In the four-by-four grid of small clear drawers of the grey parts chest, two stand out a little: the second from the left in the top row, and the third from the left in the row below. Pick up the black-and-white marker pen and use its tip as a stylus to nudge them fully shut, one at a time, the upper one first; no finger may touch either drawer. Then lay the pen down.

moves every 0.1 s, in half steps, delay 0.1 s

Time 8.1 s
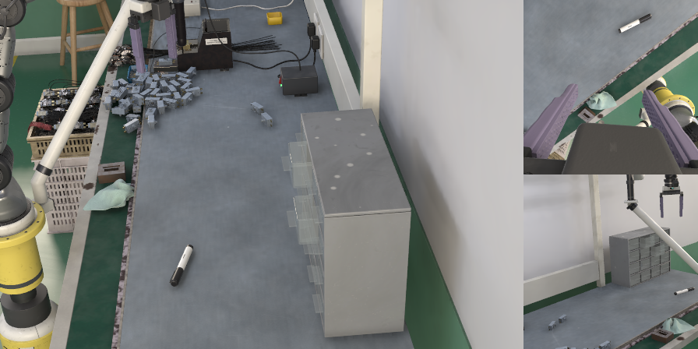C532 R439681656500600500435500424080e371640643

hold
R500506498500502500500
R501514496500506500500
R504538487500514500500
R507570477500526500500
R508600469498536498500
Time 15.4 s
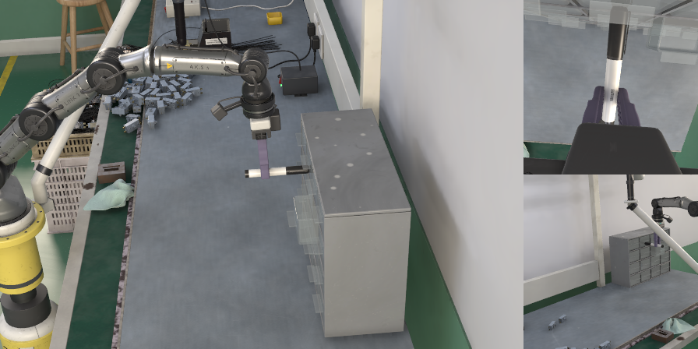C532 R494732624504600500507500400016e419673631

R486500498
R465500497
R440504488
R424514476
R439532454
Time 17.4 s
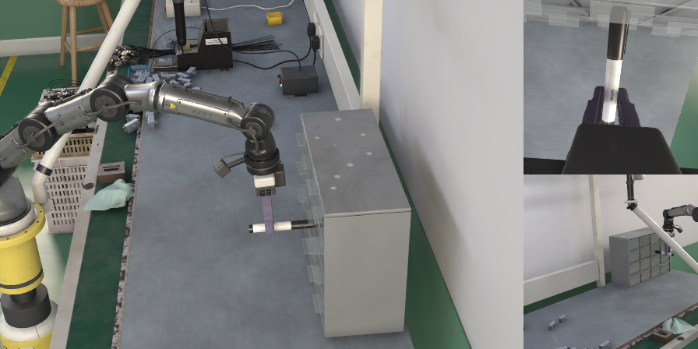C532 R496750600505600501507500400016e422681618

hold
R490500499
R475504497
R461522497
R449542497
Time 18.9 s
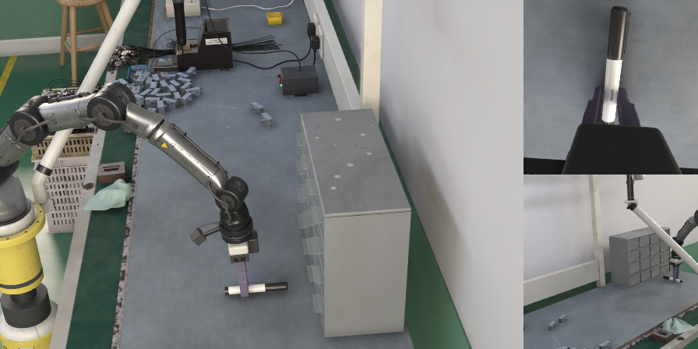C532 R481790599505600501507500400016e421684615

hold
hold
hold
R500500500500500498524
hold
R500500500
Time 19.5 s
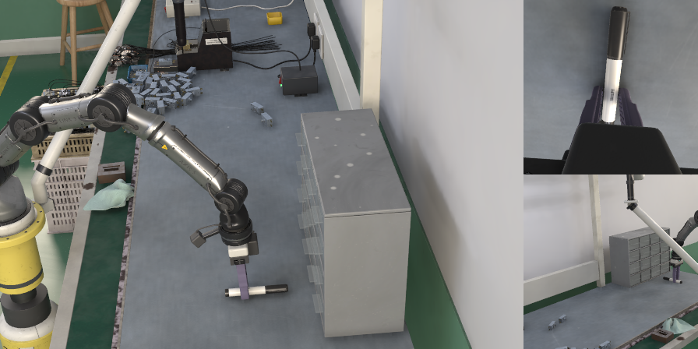C532 R481791599506600500507500400027e421685615

hold
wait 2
R500492500500500500510
R498480500
R490458499500500500525
R478436499
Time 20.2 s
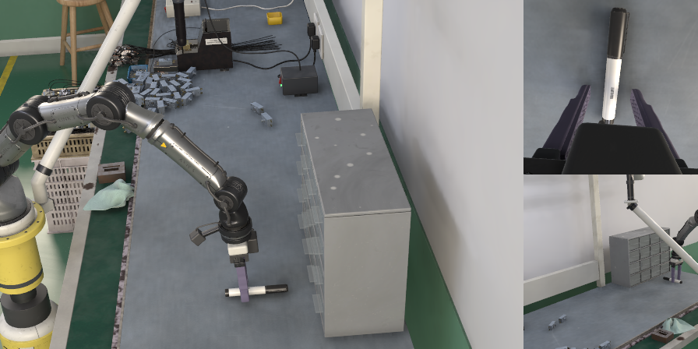C532 R480788599506600500507500400057e419682616

R469422498500500500516
R463420497
R467432498500500502500
R474450500
R484472498
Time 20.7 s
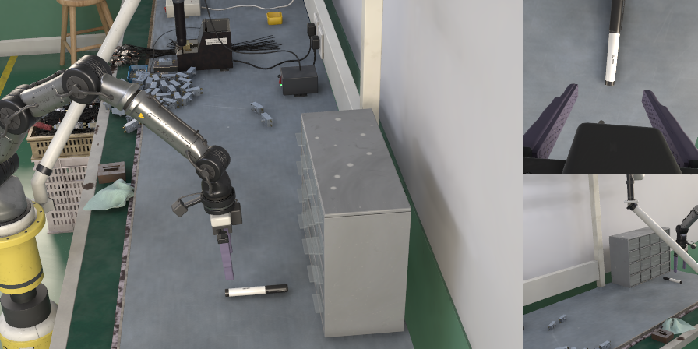C532 R473770598506600500507500400080e410669617

R494488499
hold
hold
hold
hold
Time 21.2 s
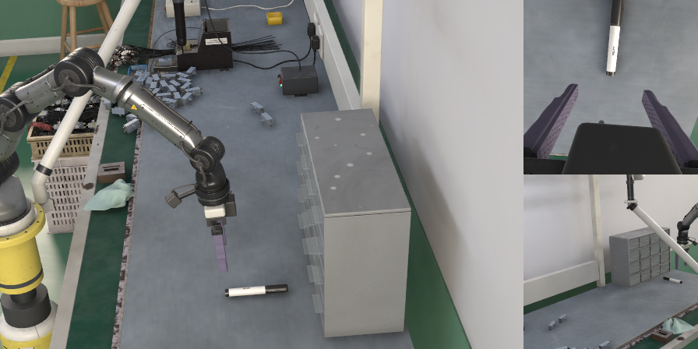C532 R471766598505600501507500400080e407667617

hold
hold
hold
hold
hold
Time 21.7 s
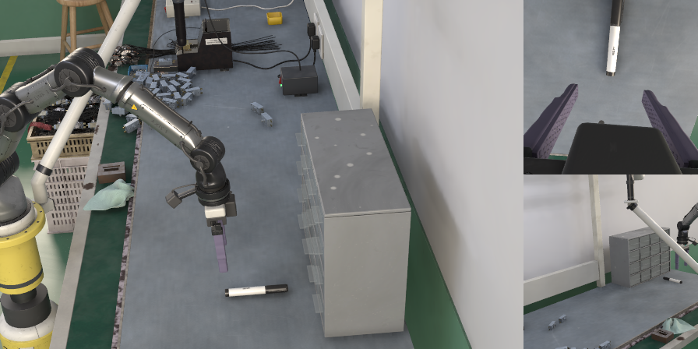C532 R471766598505600501507500400080e407667617

done
